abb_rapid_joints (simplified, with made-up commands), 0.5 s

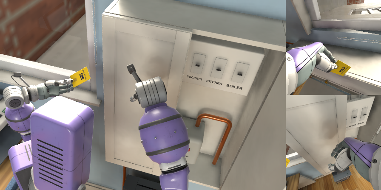R joints 152 10 -62 74 -77 87 -97, 402 143 418, -24 58 -78, 97 20 -14, 28, tips 15 27 124, 21 69 125, 4 70 125, -12 72 122. L joints 27 47 94 134 94 -98 136, 264 445 310, 81 -45 37, -58 -56 60, 0, tips 16 -44 123, 20 -54 125, 2 -51 125, -12 -45 120. Torso joints 434. Camera 42 -436 1031, 41 63 -66, 87 -49 7
T_ROB_R: MoveAbsJ [152.0,9.7,-62.0,74.2,-77.0,86.6,-97.2], v10, fine, tool0;
T_ROB_R: g_MoveTo 27.9;
T_ROB_R: Set_thumb [15.4,26.7,123.8];
T_ROB_R: Set_index [21.0,69.2,125.3];
T_ROB_R: Set_middle [4.0,70.2,125.3];
T_ROB_R: Set_ring [-12.4,71.5,121.7];
T_ROB_L: MoveAbsJ [27.0,47.3,93.9,134.1,94.1,-97.8,136.1], v10, fine, tool0;
T_ROB_L: g_MoveTo 0.0;
T_ROB_L: Set_thumb [15.8,-43.6,123.5];
T_ROB_L: Set_index [20.2,-54.4,125.2];
T_ROB_L: Set_middle [2.5,-51.3,124.7];
T_ROB_L: Set_ring [-11.9,-45.4,119.8];
Set_torso [433.9];

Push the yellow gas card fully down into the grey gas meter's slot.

T_ROB_R: MoveAbsJ [148.9,6.7,-58.2,72.9,-76.8,77.0,-92.4], v150, fine, tool0;
T_ROB_R: g_MoveTo 33.2;
T_ROB_R: Set_thumb [15.3,22.5,124.6];
T_ROB_R: Set_index [20.9,71.7,125.9];
T_ROB_R: Set_middle [4.1,71.4,126.0];
T_ROB_R: Set_ring [-12.5,71.5,121.8];
T_ROB_L: MoveAbsJ [25.8,77.1,86.6,130.4,101.4,-93.1,136.3], v300, fine, tool0;
T_ROB_L: Set_thumb [18.0,-77.6,103.5];
T_ROB_L: Set_index [19.5,-33.2,115.0];
T_ROB_L: Set_middle [5.4,-38.5,117.7];
T_ROB_L: Set_ring [-12.1,-45.9,120.0];
